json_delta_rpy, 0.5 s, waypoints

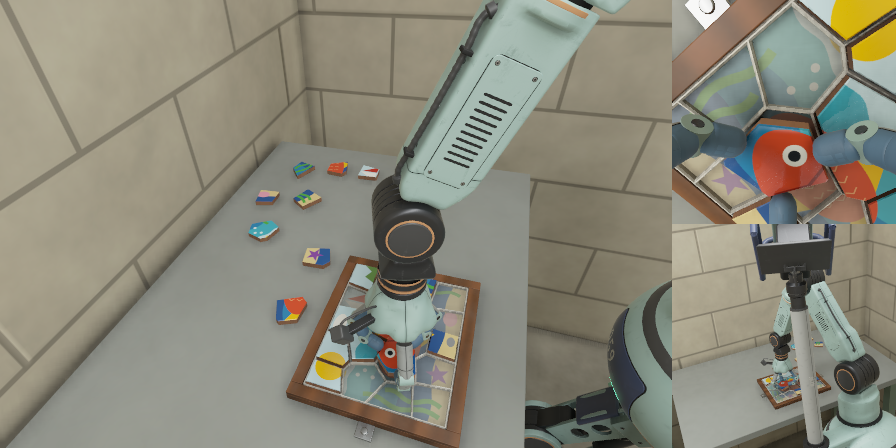R 376 120 40, 0 2 -100, 37 -93 -2, 45, tips 0 -34 135, 24 14 132, -25 14 132. Base. Camera 315 467 580, 29 -71 -64, -94 -33 -5

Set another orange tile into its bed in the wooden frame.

{"arm": {"position": {"x": 1.4, "y": -3.5, "z": -15.5}, "rotation": {"roll": 2.5, "pitch": 0.2, "yaw": -1.0}, "grip": 0.21, "thumb": {"thumb_x": 0.0, "thumb_y": 6.9, "thumb_z": -3.3}, "index": {"index_x": -5.0, "index_y": -4.9, "index_z": -2.1}, "middle": {"middle_x": 5.0, "middle_y": -5.0, "middle_z": -3.0}}, "base": {"forward": 0.0, "left": -0.1, "turn_left": 0.0}}
